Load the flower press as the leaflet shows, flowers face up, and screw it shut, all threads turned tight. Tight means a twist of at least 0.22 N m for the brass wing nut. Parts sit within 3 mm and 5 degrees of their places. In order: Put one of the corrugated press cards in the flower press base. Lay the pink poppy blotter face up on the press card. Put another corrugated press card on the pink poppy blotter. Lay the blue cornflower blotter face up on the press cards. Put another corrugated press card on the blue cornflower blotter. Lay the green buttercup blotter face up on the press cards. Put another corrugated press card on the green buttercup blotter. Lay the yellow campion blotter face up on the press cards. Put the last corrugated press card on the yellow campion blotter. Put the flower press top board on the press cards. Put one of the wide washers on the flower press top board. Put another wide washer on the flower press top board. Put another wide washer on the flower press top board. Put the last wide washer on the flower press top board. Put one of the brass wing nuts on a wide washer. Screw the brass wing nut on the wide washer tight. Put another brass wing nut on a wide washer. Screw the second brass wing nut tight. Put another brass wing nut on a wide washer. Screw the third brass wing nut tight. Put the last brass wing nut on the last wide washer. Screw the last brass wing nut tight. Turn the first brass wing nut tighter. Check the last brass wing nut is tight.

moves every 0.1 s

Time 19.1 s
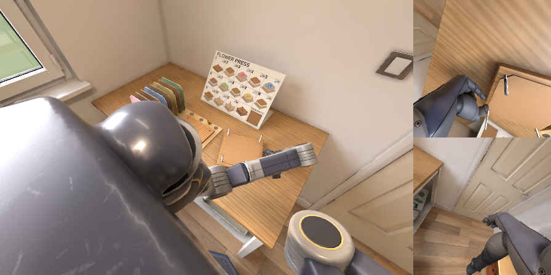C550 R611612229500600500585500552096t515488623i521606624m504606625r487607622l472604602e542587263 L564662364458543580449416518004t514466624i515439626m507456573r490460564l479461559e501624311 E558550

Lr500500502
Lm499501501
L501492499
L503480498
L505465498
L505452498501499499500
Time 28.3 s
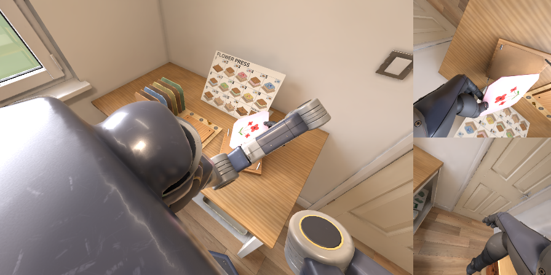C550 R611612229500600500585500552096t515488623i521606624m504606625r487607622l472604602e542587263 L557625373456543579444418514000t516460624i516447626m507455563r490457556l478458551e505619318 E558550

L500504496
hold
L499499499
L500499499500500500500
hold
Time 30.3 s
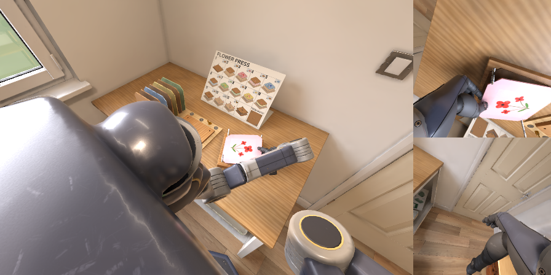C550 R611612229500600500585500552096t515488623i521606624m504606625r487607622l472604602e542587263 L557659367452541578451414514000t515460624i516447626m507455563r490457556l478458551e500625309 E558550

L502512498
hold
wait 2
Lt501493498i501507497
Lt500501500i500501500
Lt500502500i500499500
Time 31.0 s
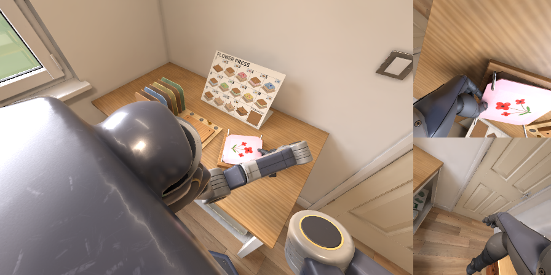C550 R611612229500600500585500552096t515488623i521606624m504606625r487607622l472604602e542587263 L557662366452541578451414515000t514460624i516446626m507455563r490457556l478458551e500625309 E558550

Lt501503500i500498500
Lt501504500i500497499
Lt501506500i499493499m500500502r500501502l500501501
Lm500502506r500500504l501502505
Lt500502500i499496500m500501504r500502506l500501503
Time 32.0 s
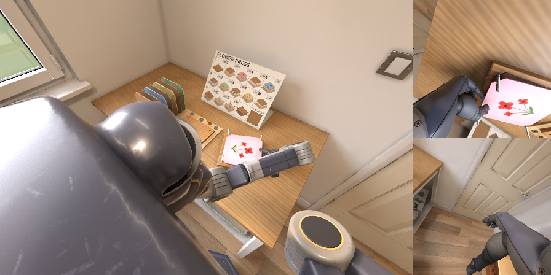C550 R611612229500600500585500552096t515488623i521606624m504606625r487607622l472604602e542587263 L560662366452541578451414515004t515467624i515439625m506456573r490459563l478461558e501625309 E558550

L513499495r500500502l501500501
L509499496m500500501
hold
L500499499r500501501
hold
Lr500501501
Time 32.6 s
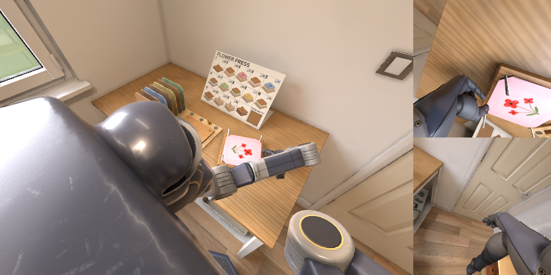C550 R611612229500600500585500552096t515488623i521606624m504606625r487607622l472604602e542587263 L564662365452541578451414515004t515467624i515439625m506456574r490460565l479461559e505623310 E558550

L501492499
L504478498
L504462499500499499500
L502449500500497498500
L489447505501493494500t500501500
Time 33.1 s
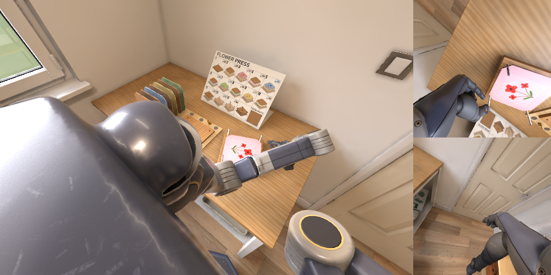C550 R611612229500600500585500552096t515488623i521606624m504606625r487607622l472604602e542587263 L565643365452542577448416513004t515467624i515439625m506456574r490460566l479461559e508620313 E558550

L468455514501487488500
L451465521501483485500
L444472524501484486500
L443477524502486488500
L443479524502486489500
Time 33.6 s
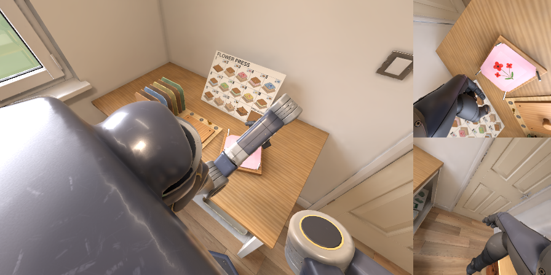C550 R611612229500600500585500552096t515488623i521606624m504606625r487607622l472604602e542587263 L537627377445555563426433494005t515468624i515439625m506456574r490460566l479461559e498624314 E558550

L443481524501487489500
L442483524501488490500
L441485524501489491500
L441486524501489490500
L441487524501489490500
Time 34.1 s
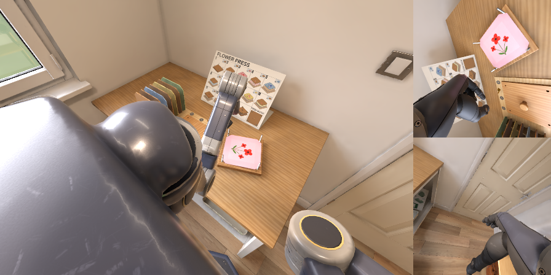C550 R611612229500600500585500552096t515488623i521606624m504606625r487607622l472604602e542587263 L505619390444566551418449476005t515468624i515439625m506456574r490460566l479461559e489625316 E558550

L440488524501490491500
L440489524501490491500
L440491524502489490500
L440493524502489490500
L440494524501489490500
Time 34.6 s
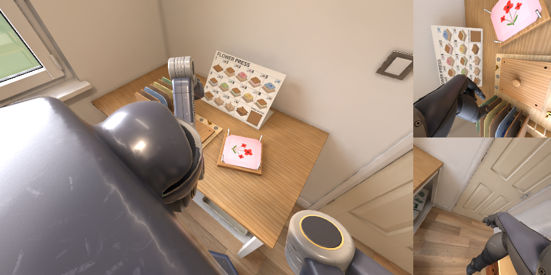C550 R611612229500600500585500552096t515488623i521606624m504606625r487607622l472604602e542587263 L472615404449575541416466458005t515468624i515439625m506456574r490460566l479461559e482621324 E558550

L440495524501488490500
L440496524501488490500
L440499524502488489500
L439502524502487488500
L441505523502486487500
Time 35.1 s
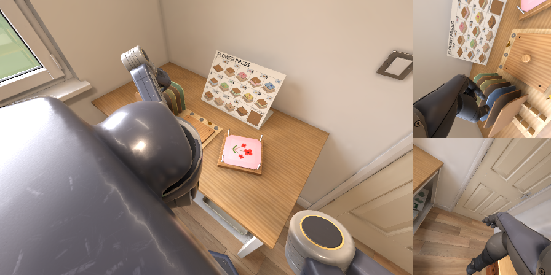C550 R612612229500600500585500552096t515488623i521606624m504606625r487607622l472604602e542587263 L439615419458585531423485438005t515468624i515439625m506456574r490460566l479461559e471612336 E558550

L445509521502485486500
L455511517502485487500
L468511512501488489500
L482508507501492493500
L494504502
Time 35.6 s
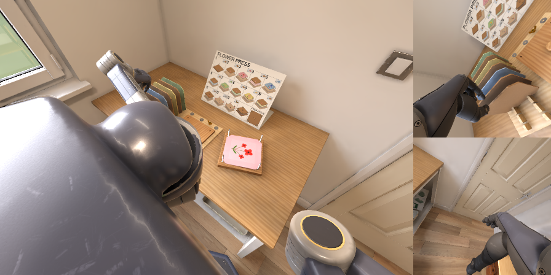C550 R612612229500600500585500552096t515488623i521606624m504606625r487607622l472604602e543587263 L421621426470592524437500423005t515468624i515439625m506456574r490460566l479461559e461602342 E558550

L500500499501499500500
L501499498
hold
L500503499
L500510499
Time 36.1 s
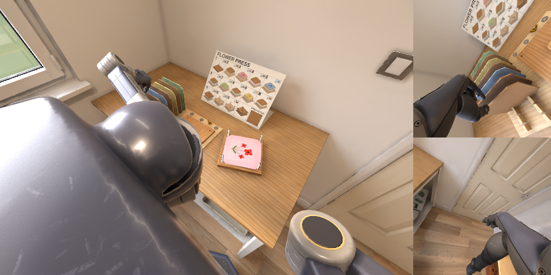C550 R612612229500600500585500552096t515488623i521606624m504606625r487607622l472604602e543587263 L421622426470592525437500422005t515468624i515439625m506456574r490460566l479461559e461603342 E558550

L500514499
L500513499
L500512498
L500511498
L500508499
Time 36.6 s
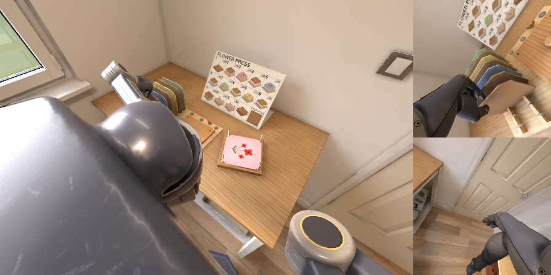C550 R612612229500600500585500552096t515488623i521606624m504606625r487607622l472604602e543587263 L421629426470592525437500422005t515468624i515439625m506456574r490460566l479461559e462606340 E558550

hold
hold
L499499498
hold
Lt500495500i500504500
hold
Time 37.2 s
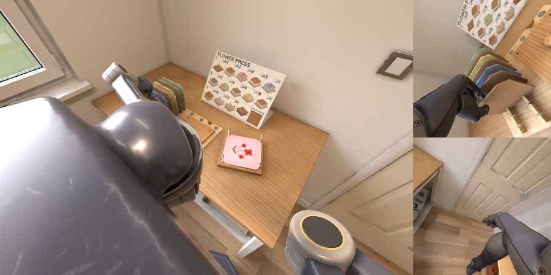C550 R612612229500600500585500552096t515488623i521606624m504606625r487607622l472604602e543587263 L421630426470592525437500422004t515467624i516440625m506456574r490460566l479461559e462606339 E558550

Li500505500
Lt500496500i500505500
Lt500496500i500505500
Li501505500
Lt501498499i501504499
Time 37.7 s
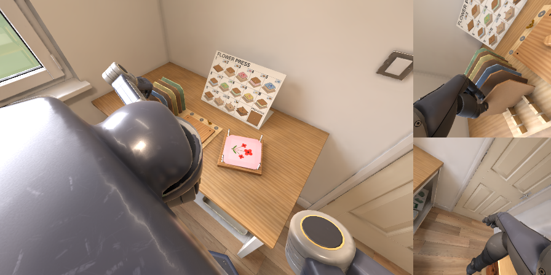C550 R612612229500600500585500552096t515488623i521606624m504606625r487607622l472604602e543587263 L421630426470592525437500422000t515462625i516445626m506456574r490460566l479461559e462606339 E558550

Lt501492497i501509496m500500498r500500498l500500499
Lt502487495i502513494m500500497r500500497l500500497
Lt501485494i502513494m500500497l501500497
Lm500500497r500500497
Lt501486495m500500497r500500497l501499498
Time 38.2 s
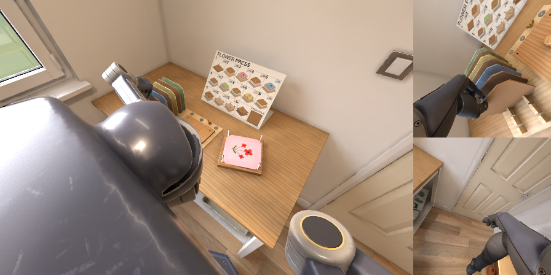C550 R612612229500600500585500552096t515488623i521606624m504606625r487607622l472604602e543587263 L421630426470592525437500422000t515461624i516447625m506456571r490460563l479461557e462606339 E558550

Lm500500497l500500498
L500494499m500500497r500500497l500500498
L500481499m500500497l500500498
L500467499m500500497r500499497l500499498
L500455498
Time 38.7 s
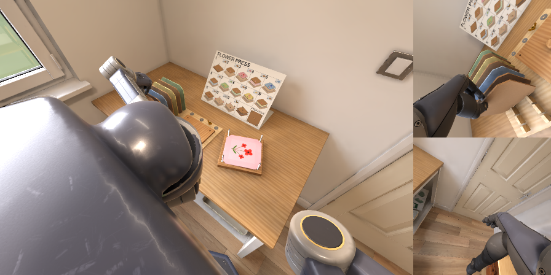C550 R612612229500600500585500552096t515488623i521606624m504606625r487607622l472604602e543587263 L421623426470592525437500422000t515461624i516447625m506456566r490460559l479460553e461604341 E558550

L498447498500499500500m500500497l500499498
L495442499503498501500m500499498r500499498
L489445500508496504500
L477458501517492509500
L469469502524488513500m500500499r499498499l500499499
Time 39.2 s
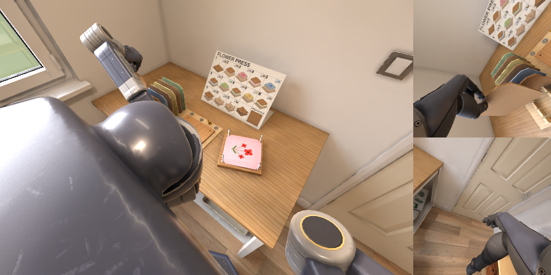C550 R612612229500600500585500552096t515488623i521606624m504606625r487607622l472604602e543587263 L415595427461585535443507418000t514460624i516447625m506455563r490459556l478459551e459596346 E558550

L472474501527487515500
L481474499527488516500
L494475495525489519500
L509477491523489521500e530534475
L531480485519489523500e538535469
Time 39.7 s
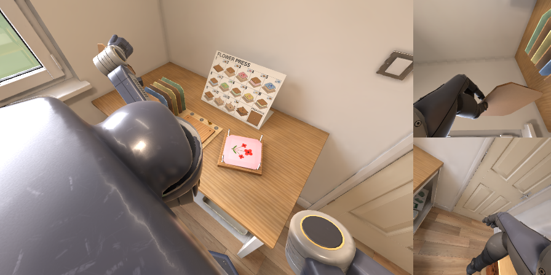C550 R612612229500600500585500552096t515488623i521606624m504606625r487607622l472604602e543587263 L407579427429545555455531416000t514460624i516447625m506455563r490457556l478458551e469612335 E558550

L548483480513490523500e540532464
L559489478506492520500
L561495478500493516500
L561500478495495514500
L561504479491496512500t503487496
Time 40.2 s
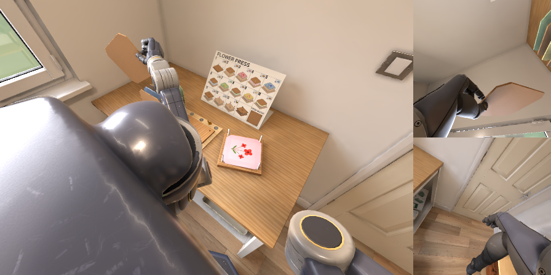C550 R611612229500600500585500552096t515488623i521606624m504606625r487607622l472604602e542587263 L437573416413511547456523413000t514460624i516447625m506455563r490457556l478458551e488625317 E558550

L561507479489496510500
L561509478488497508500
L560512478486498507500
L559513479484499507500
L559515479483500507500
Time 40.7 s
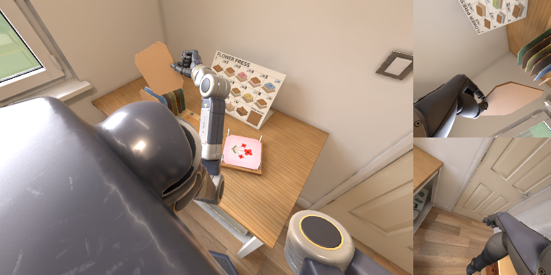C550 R611612229500600500585500552096t515488623i521606624m504606625r487607622l472604602e542587263 L470579404410506542457495410000t515460624i516447625m506455563r490457556l478458551e497627308 E558550

L559516479482501506500
L559517478481502505500
L558519478480503505500
L556521479479505505500
L555523479478506505500
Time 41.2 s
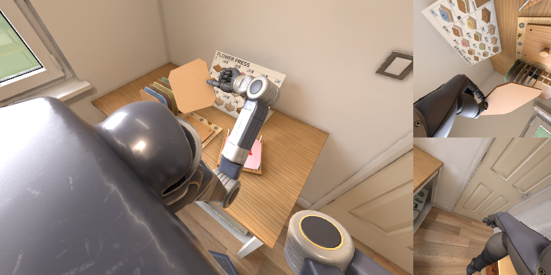C550 R611612229500600500585500552096t515488623i521606624m504606625r487607622l472604602e542587263 L503590393411511544455458421000t515460624i516447625m506455563r490457556l478458551e507623307 E558550

L555524479477507504500
L554525479476509503500
L552527479476511503500
L550530480475513503500
L548532480474514502500e523485495
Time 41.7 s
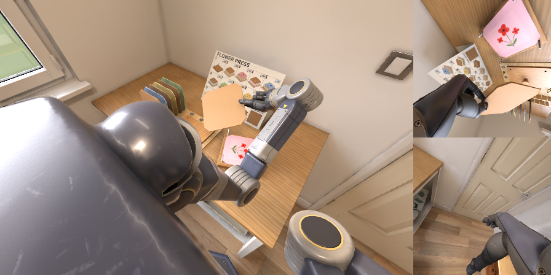C550 R611612229500600500585500552096t515488623i521606624m504606625r487607622l472604602e542587263 L533605382419526552449425458000t515460624i516447625m506455563r490457556l478458551e520616305 E558550

L546533481474516501500
L542533482475517500500
L536530484478516499500
L526522488483512499500
L516514492489508499500
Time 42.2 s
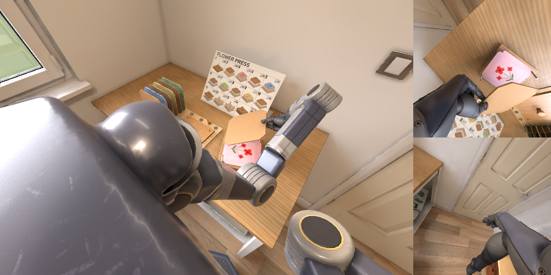C550 R611612229500600500585500552096t515488623i521606624m504606625r487607622l472604602e542587263 L555623373434549557446416508000t515460624i516447625m506455563r490457556l478458551e528610304 E558550

L507507496494504499500
hold
L499499500500500499500
hold
L498503498501499499500
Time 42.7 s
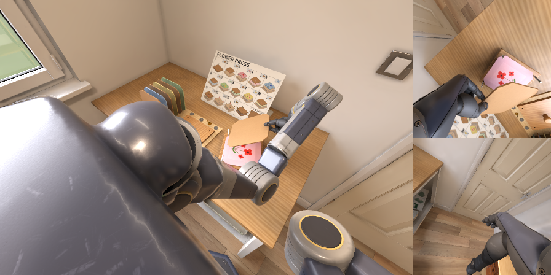C550 R611612229500600500585500552096t515488623i521606624m504606625r487607622l472604602e542587263 L558625372437552557445418515000t515460624i516447625m506455563r490457556l478458551e529609304 E558550

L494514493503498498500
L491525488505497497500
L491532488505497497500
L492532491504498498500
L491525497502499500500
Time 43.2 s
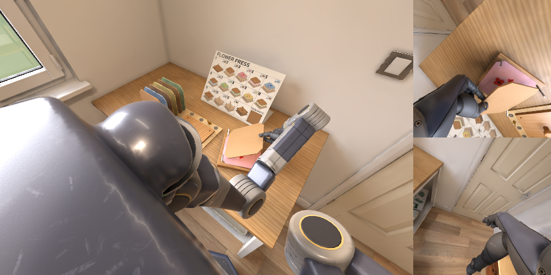C550 R611612229500600500585500552096t515488623i521606624m504606625r487607622l472604602e542587263 L554639368436551558441419507000t515460624i516447625m506455563r490457556l478458551e520619298 E558550

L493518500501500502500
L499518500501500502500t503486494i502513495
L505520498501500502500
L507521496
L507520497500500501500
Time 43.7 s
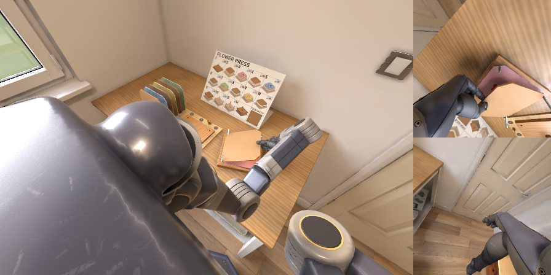C550 R611612229500600500585500552096t515488623i521606624m504606625r487607622l472604602e542587263 L554650368434548558444417505000t515460624i516447625m506455563r490457556l478458551e517621296 E558550

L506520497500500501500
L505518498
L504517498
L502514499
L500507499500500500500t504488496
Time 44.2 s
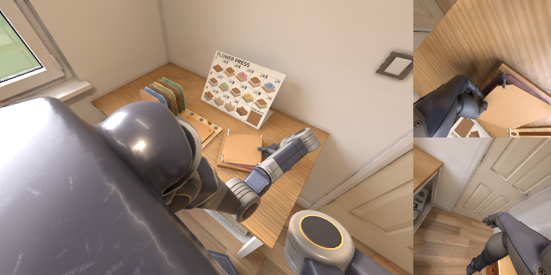C550 R611612229500600500585500552096t515488623i521606624m504606625r487607622l472604602e542587263 L557660367434547558445417505000t514459623i516446626m506455563r490457556l478458551e517620297 E558550

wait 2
Lt503492498i502509497
Lt500498499i500502499
Lt500501500i500499500
Lt500502500i499498500
Lt501504500i500497500
Lt501504500i500496500
hold
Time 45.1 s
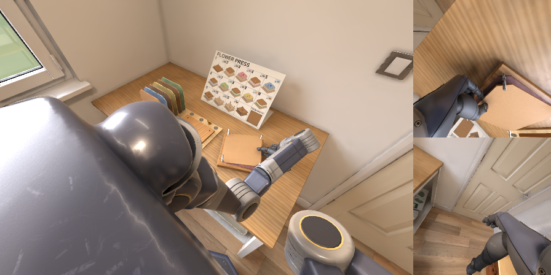C550 R611612229500600500585500552096t515488623i521606624m504606625r487607622l472604602e542587263 L557661367434547558445417505000t514463624i516442626m506455563r490457556l478458551e517620297 E558550

Lt500501500
hold
hold
L502500498
L508499497
L513499496
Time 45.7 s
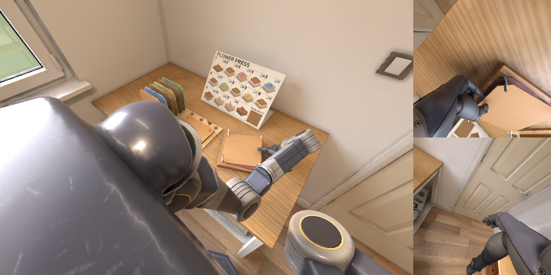C550 R611612229500600500585500552096t515488623i521606624m504606625r487607622l472604602e542587263 L559661367434547558445416505002t514465624i516440626m506455563r490457556l478458551e519620297 E558550

L514499496
L511499496i499499500m500500502r500501501l500501501
Lt500501500r500501502
Lt500502501m500501507r500502506l501502505
Lm500501504r500501504l501501504
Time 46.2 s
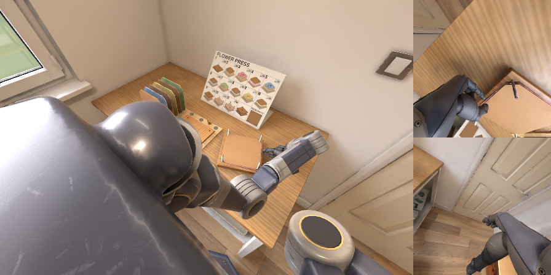C550 R611612229500600500585500552096t515488623i521606624m504606625r487607622l472604602e542587263 L563661365434547558445416505003t514465624i515439626m506456565r490458558l478459552e521617298 E558550

Lt501502501m500501508r500502504l501501506
Lr500501505
L500499499m500500505l501501504
L502489499r500499503l500500502e506496498
L504475498r500500502l500500501
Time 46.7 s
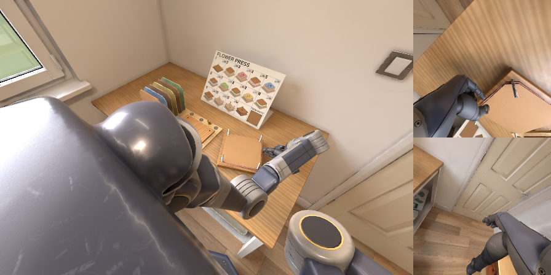C550 R611612229500600500585500552096t515488623i521606624m504606625r487607622l472604602e542587263 L564659365434547558445416505004t515467625i515439626m506457574r490460565l479461559e522617297 E558550

L504460498501499499500r500500501
L502449500502498498500
L486450508503495494500
L466458519506490490500
L452467525507488489500
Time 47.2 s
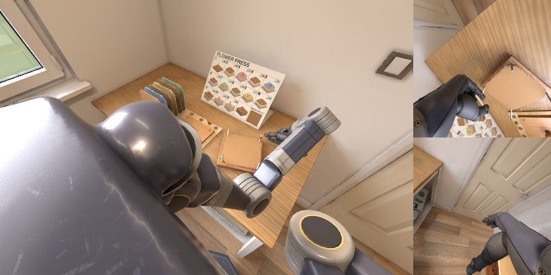C550 R611612229500600500585500552096t515488623i521606624m504606625r487607622l472604602e541587264 L558635369434550556437422496005t515467625i515439626m506457574r490460566l478461559e523616298 E558550

L447473527507489489500
L445478528506490490500e487507506
L446480528506491492500
L446482528506492492500
L445484528506492492500
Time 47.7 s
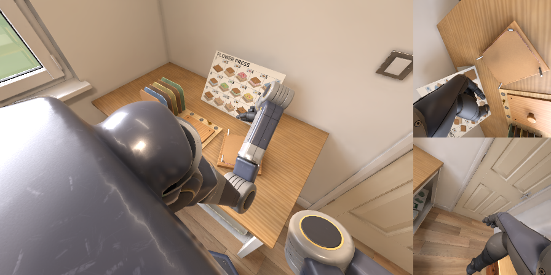C550 R611612229500600500585500552096t515488623i521606624m504606625r487607622l472604602e542587263 L529623385435557550426437475005t515467625i515439626m506457574r490460566l478461559e515620302 E558550

L444486528505492493500
L444487528505493493500
L444488528505493492500
L444489528505492492500
L444490528505492493500e495491524
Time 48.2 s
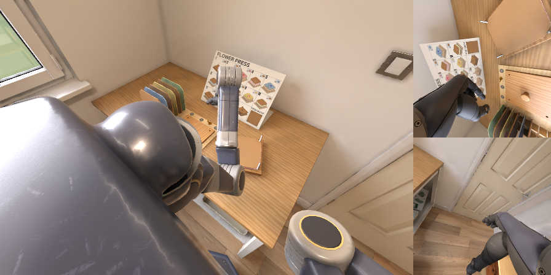C550 R611612229500600500585500552096t515488623i521606624m504606625r487607622l472604602e542587263 L501617400437562546423450460005t515467625i515439626m506457574r490460566l478461559e511619313 E558550

L444492528505493493500e494489526
L444493528506493492500e491488528
L444495528506493492500
L444496528505492492500
L443498528506492491500
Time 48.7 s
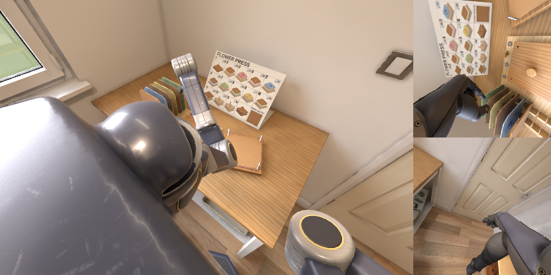C550 R611612229500600500585500552096t515488623i521606624m504606625r487607622l472604602e542587263 L467614418440568542424468444005t515467625i515439626m506457574r490460566l478461559e505611329 E558550

L443500528507491491500
L444503527507491491500e477482526
L448507526507490490500
L452511524507490489500
L462512518507491490500
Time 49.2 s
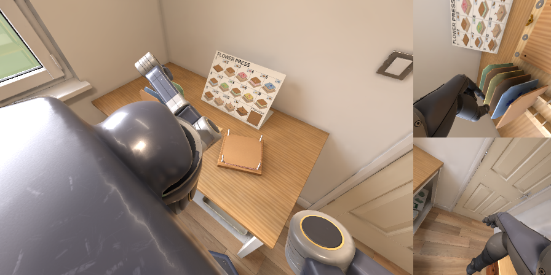C550 R611612229500600500585500552096t515488623i521606624m504606625r487607622l472604602e542587263 L438618434447574540432490428005t515467625i515439626m506457574r490460566l478461559e491602343 E558550

L474511512506492492500
L487507506504495495500
L496502501
L500500499
hold
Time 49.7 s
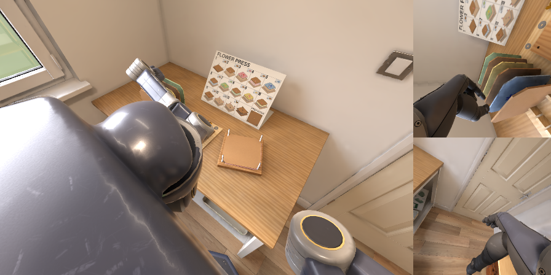C550 R612612229500600500585500552096t515488623i521606624m504606625r487607622l472604602e543587263 L430621438450576541437500422005t515467625i515439626m506457574r490460566l478461559e487601345 E558550

hold
hold
L499506499
L499514499
L499515499500500499500
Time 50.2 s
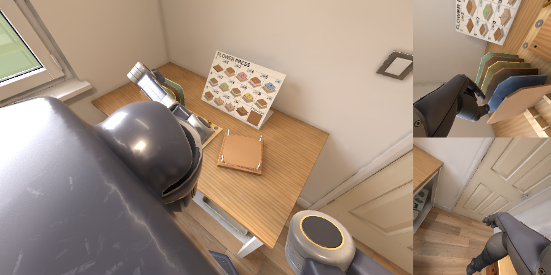C550 R612612229500600500585500552096t515488623i521606624m504606625r487607622l472604602e542587263 L430626438450576541437500422005t515467625i515439626m506457574r490460566l478461559e486602344 E558550

L500512499
L500511498
L500510498
L500506499
hold
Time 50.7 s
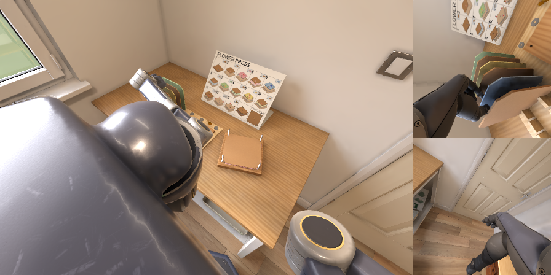C550 R612612229500600500585500552096t515488623i521606624m504606625r487607622l472604602e542587263 L430631438450577541437500422005t515467625i515439626m506457574r490460566l478461559e486604342 E558550

hold
L500498498
Lt500495500i501506500
Lt500494500i501507500
Lt500494500i501507500
Lt500494500i501507499
Lt500495500
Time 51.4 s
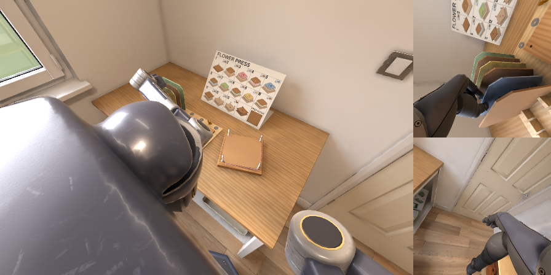C550 R612612229500600500585500552096t515488623i521606624m504606625r487607622l472604602e542587263 L430631438450577541437500422000t515461625i516445626m506457574r490460566l478461559e486605342 E558550

Lt500494498i501507498
Lt501489495i502512495m500500497r500500497l501500498
Lt502486493i503516493
Lm500500497r500500497l501500497
Lt501485494i502515494m500500497r500500497
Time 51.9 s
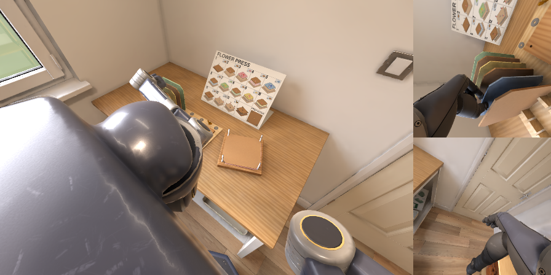C550 R612612229500600500585500552096t515488623i521606624m504606625r487607622l472604602e542587263 L430631438450577541437500422000t516460624i518448625m506457571r490460563l479461557e486604342 E558550

Lm500500497l501500498
L500496498t501485495m500500497r500500497l500500498e502496503
L499485499
L500470499m500500497r500499497l500500498
L500457498
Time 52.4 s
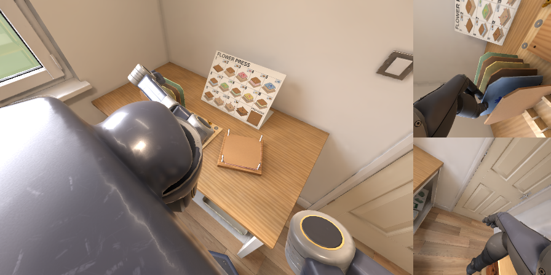C550 R612612229500600500585500552096t515488623i521606624m504606625r487607622l472604602e542587263 L430624438450577541437500422000t515460624i516448626m506456567r490460560l479460554e487602344 E558550

L500448498m500500497r500499497l500499498
L499441498e498472517
L499437499e497467519
L500435499m500499498r500499499l500499499e495464518
L504438496499501502500
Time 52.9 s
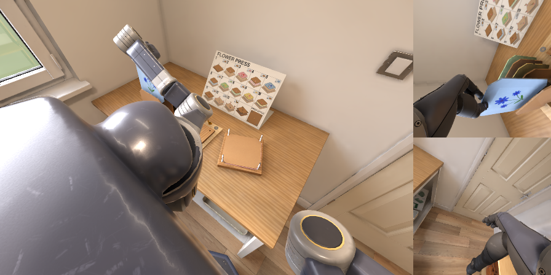C550 R612612229500600500585500552096t515488623i521606624m504606625r487607622l472604602e543587263 L430592438450577541437500422000t515460624i516448626m506456564r490459557l478459552e485587353 E558550

L522455486496508509500
L542476475494515517500r499499499l500499499
L554493469494516519500
L558503467495514517500e534526481
L557509467495513514500
